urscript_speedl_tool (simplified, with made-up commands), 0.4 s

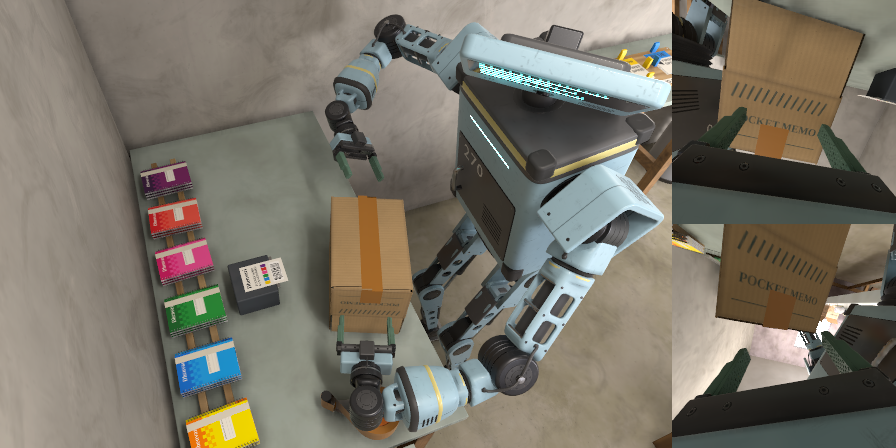R 105 976 916, 32 14 -94, 81 46 35, 100. L 101 1067 531, 4 15 99, -100 2 4, 100. Base. Camera 1211, 2 79 61, 100 -3 0

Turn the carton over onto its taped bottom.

right: speedl(in_tool([0.103, 0.058, 0.066, 0.51, 0.12, 0.78]), a=5)
right: rq_move(24)
left: speedl(in_tool([0.000, 0.000, 0.000, 0.00, 0.00, 0.00]), a=5)
left: rq_move(24)
set_base([0.000, 0.000, 0.000])
